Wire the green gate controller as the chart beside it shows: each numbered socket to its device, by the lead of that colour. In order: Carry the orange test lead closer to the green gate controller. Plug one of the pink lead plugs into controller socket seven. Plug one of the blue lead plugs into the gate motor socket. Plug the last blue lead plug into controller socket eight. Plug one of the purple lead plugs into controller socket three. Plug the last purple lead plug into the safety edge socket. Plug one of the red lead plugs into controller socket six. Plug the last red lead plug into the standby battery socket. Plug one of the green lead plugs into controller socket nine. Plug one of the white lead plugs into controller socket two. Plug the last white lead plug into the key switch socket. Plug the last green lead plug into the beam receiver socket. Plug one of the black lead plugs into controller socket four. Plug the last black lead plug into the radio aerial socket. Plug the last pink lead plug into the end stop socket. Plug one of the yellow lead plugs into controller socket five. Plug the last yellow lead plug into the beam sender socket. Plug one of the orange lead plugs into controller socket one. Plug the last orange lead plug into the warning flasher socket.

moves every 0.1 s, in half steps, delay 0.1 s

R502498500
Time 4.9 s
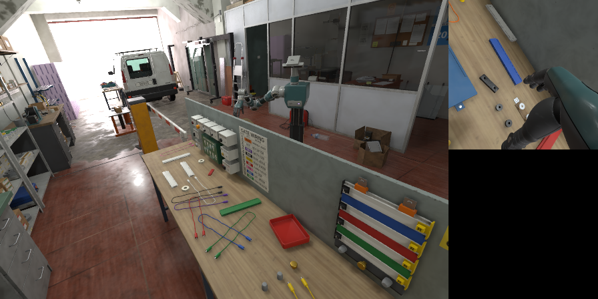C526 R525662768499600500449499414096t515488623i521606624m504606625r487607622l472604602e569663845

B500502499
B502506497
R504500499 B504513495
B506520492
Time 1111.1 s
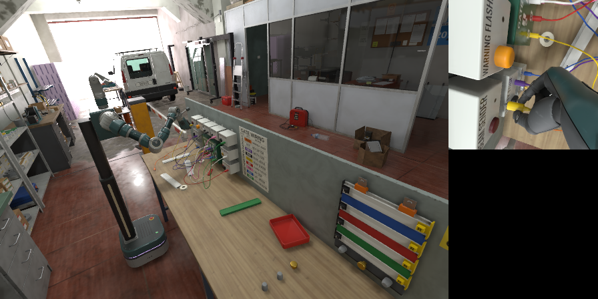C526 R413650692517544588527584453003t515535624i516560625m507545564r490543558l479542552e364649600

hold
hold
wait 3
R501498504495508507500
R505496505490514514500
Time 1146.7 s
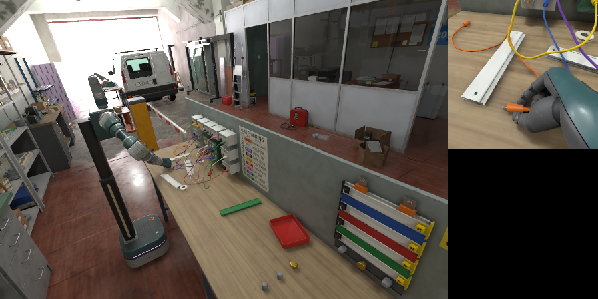C526 R353723657472581552589502546003t515533625i516559627m506544574r490541566l479539559e353637555

Rt501513496i502488496
Rm500500497r500500497l501500497
Rt501510497i501490497m500500497r500500497
Rt501511497i501488496m500500497l501501498
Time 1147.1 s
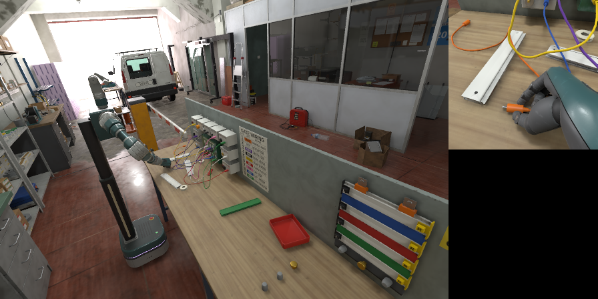C526 R353723657472581551589502546002t516533624i517558626m506544570r490541562l479539557e353637555

Rm500500497r500500497l500500498
Rt501509497i501491497
Rt500503499i500497499m500500501r500500501l500499500
R498500500500498500500t500499500i500501500l500500501
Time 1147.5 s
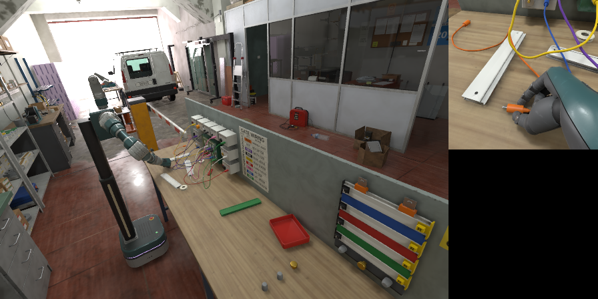C526 R353723657472581551589502546003t515533624i516558626m506544567r490540560l479539554e353637555

R498498500500486500500t500499500i500502500
R498498500500474500500t500499500i500503500
R500498500500468500500t500498500i500503500
R500496500500470500500t500495500i499507500m500500501r500500501l501500501
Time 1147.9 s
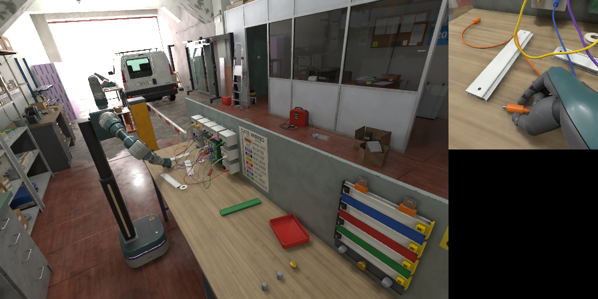C526 R352723657465581548582502557006t515531624i516560626m506544569r490541561l479539555e354635555

R498498500500480500500m500500502r500500502l500500502
R496498501t500498500m500500502
Rt500501500i500501500m500500502r500500502l500500502
R498498500t500501500m500500502r500500502
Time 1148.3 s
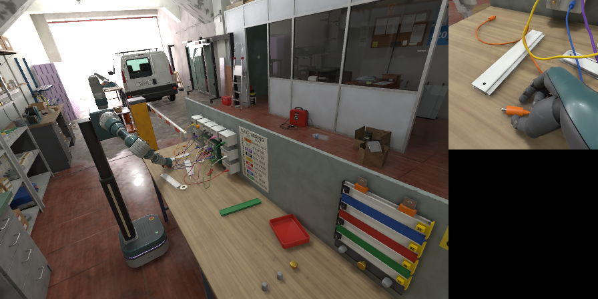C526 R352723657460581543575502566013t515527624i515566626m506544571r490540563l478539557e356633556

Rm500500502r500500502l500500502
Rr500500502
R498498500500494498500m500500501
R496496501500484498500
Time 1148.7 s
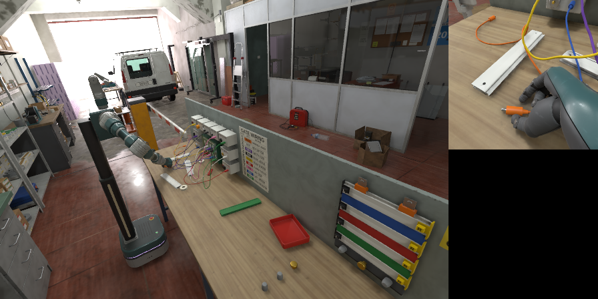C526 R352723657460581543575502566012t515528625i515566626m506544573r490540566l478539559e356633556

R496496499500476498500
R498496500500474498500
R498498498500478500500m500500501
R496504501
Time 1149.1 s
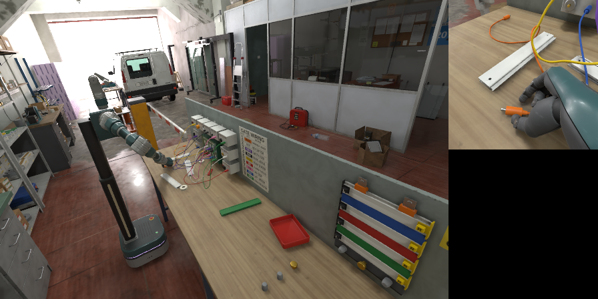C526 R352722656455581536563501577012t515528625i515566626m506544574r490540566l478539559e358630558

R496506501
hold
hold
hold
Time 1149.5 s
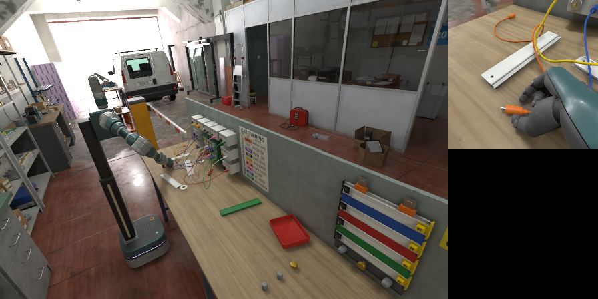C526 R352723656453581535561501579012t515528625i516566626m507544574r490540566l478539559e359630559

Ri499500499
hold
hold
Rt500505500i500497500
R496500501
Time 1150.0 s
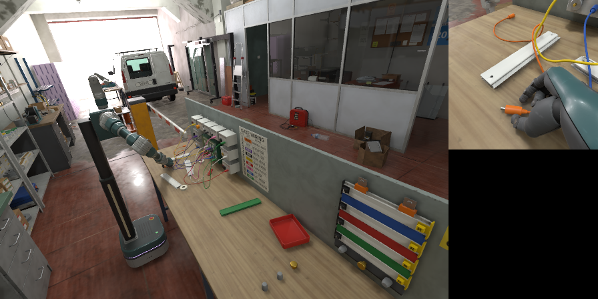C526 R352723656453581535561501579012t515528625i515565625m507544574r490540566l478539559e359630559

Rt499505500
Rt499505500i500496501
Rt499505500
Rt500506500i501495500
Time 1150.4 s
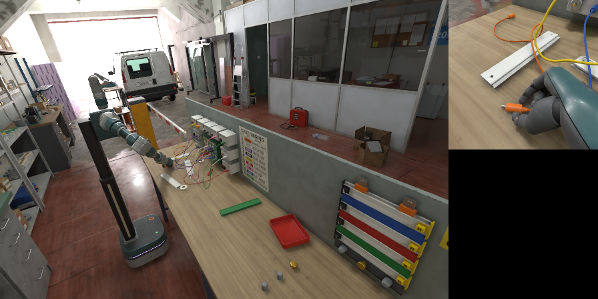C526 R352723656453581535561501579006t516532625i515563625m507544574r490540566l478539559e359630558

Rt500502499
Rt500506498i501492498m500499499r500500499l501500499
Rt500510496i501488496m500500497r500500497l501500497
Rt501512496i502487496
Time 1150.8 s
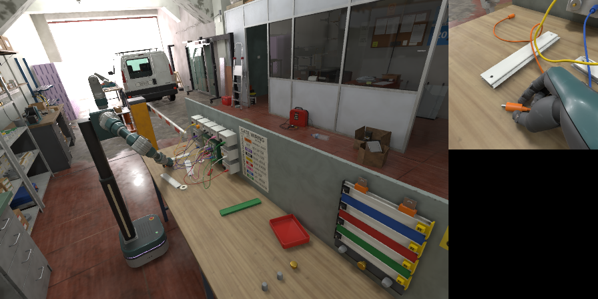C526 R352723656453581535561501579003t515534625i516561626m507544574r490540566l478539559e359630559

Rt501513496i502487496m500500497r500500497
Rm500500497r500500497l501500498
Rm500500497l501501498
Rm500500497r500500497l500500498
Rm500500497l500500498
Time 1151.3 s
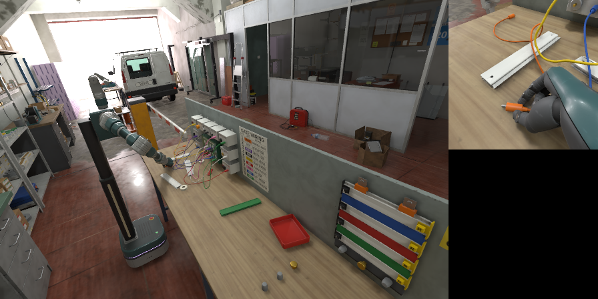C526 R352723656453581535561501579001t515535624i516559626m507544569r491540561l479540555e359631559

Rt500506498i501494498m500500499r500500499l500500499
Rt500500499i500499500m500500502r500500501l500500501
R498500500t500499500i500501500m500500502
Rt500499500i500502500
Rt500499500i499503500
